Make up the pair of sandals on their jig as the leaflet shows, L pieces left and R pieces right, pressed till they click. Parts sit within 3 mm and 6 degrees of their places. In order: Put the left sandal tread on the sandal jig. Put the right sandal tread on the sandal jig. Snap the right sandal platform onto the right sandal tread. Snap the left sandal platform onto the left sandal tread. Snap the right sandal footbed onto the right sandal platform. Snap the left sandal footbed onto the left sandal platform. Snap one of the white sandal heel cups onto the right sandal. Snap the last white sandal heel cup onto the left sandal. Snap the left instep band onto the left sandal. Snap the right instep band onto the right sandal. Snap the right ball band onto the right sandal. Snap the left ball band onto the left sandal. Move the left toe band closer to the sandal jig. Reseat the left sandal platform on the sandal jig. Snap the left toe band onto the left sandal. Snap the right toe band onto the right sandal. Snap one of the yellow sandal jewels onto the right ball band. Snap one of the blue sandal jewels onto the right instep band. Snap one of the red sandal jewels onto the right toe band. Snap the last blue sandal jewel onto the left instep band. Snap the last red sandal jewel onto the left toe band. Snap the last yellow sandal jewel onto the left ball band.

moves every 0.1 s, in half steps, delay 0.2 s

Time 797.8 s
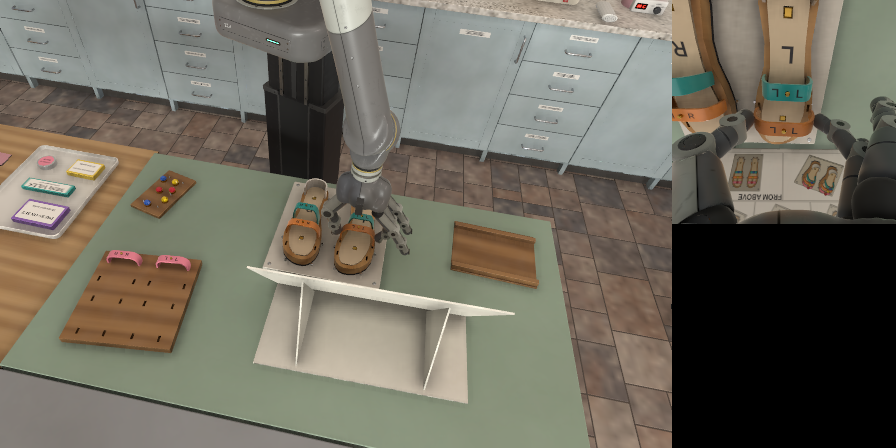C548 R527693417500600499598499480074t500450676i530610668m500548678r470609669e497533442

R500512502t500531492i500493504m500454486r500492505
R500512502t500532492i500492505m500454486r500492505
R500516500r500492504
R500518500i500494503r500494503
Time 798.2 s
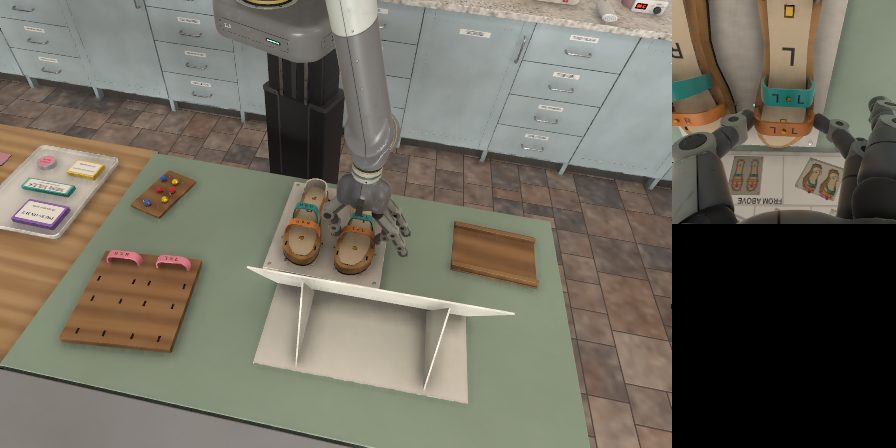C548 R527695417499600498598500480071t500452676i530607670m500546678r470606671e499534442

R500518500r500495502
R500522500
R500528500i500496502r500497501
hold
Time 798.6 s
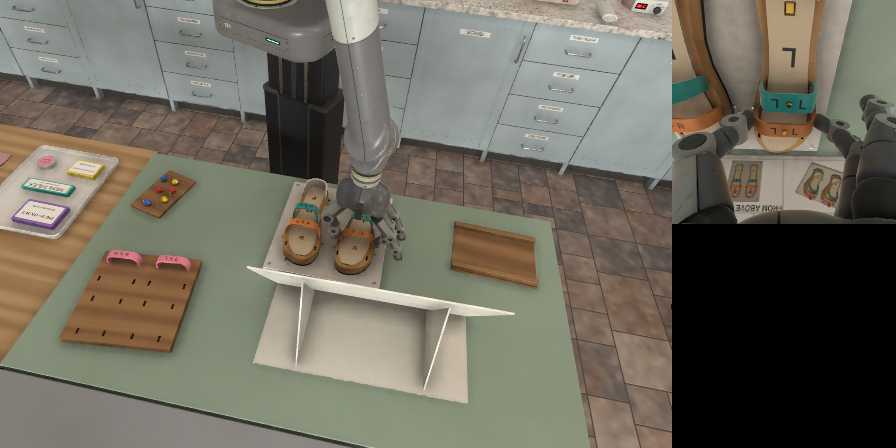C548 R527698417500600498598500480071t500452675i530599674m500547678r470598675e501536441

hold
R498514500
R498504500
R498504500
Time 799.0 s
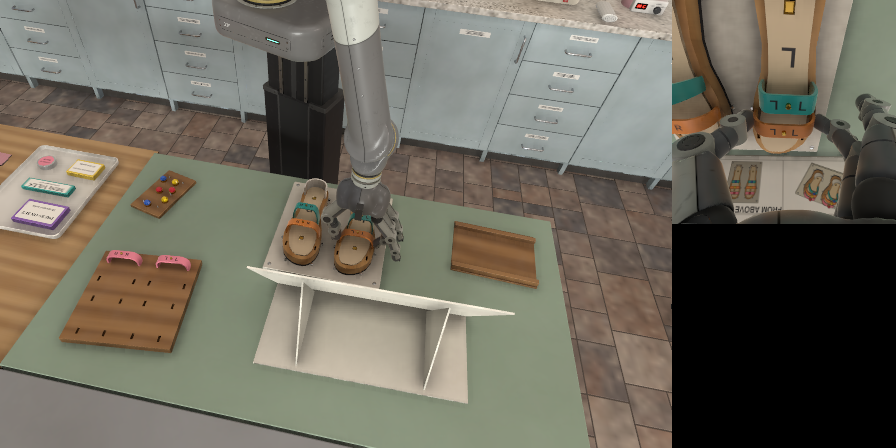C548 R527698417500600498598500480071t500452675i530596676m500546677r470595676e501537441

hold
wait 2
R498502500t500524496i500499500m500465492
R498500500t500508499m500487499
Rt500499500i500501500m500501500
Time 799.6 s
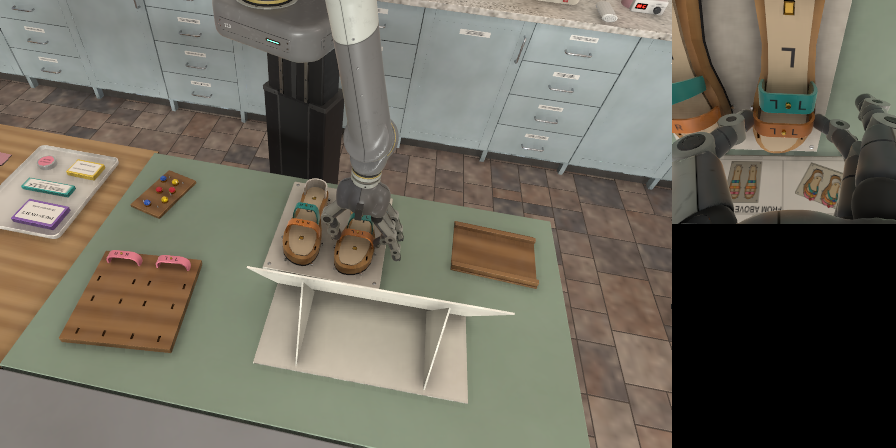C548 R528698417500600498598500480072t500451675i530595676m500546678r470595676e501536441

Rt500498500i500501500m500502500
Rt500497500m500503500
Rt500490501i500528482m500492500r500529482
Rt500499501i500523486m500479498r500524486
Rt500512499i500511493m500464492r500512493
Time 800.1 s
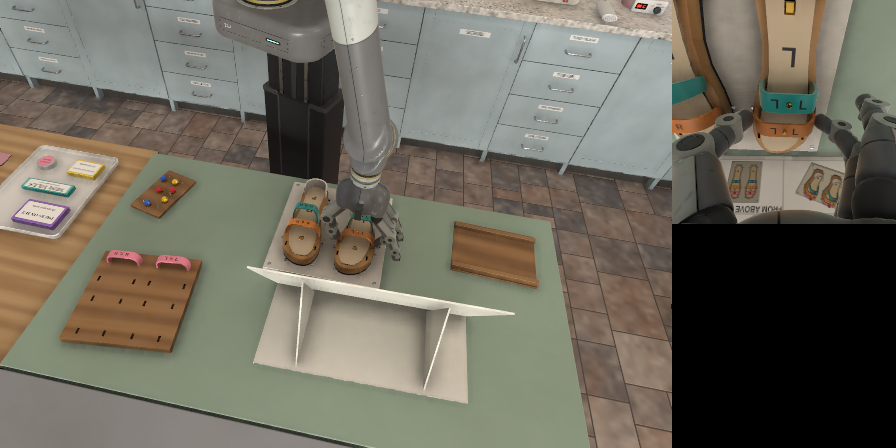C548 R527698417500600498598500480077t500449675i530596676m500550678r470595676e501536441

Rt500523497i500496502m500456486r500495503
Rt500519498i500494505m500463489r500492506
R494498501t500515499i500492505m500470493r500492505
R494478501t500508499i500492505m500479496r500492505
